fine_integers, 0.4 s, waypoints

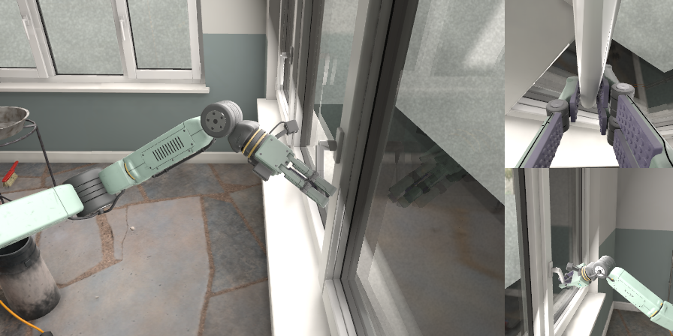R 872 220 991, 80 -36 -49, 1 -80 60, 16. Camera 727 -340 1366, 1 87 -49, 100 -1 1
87217,21963,99093,22751,3911,11245,1616

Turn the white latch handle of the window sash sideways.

87261,19400,102067,19292,5458,9530,80
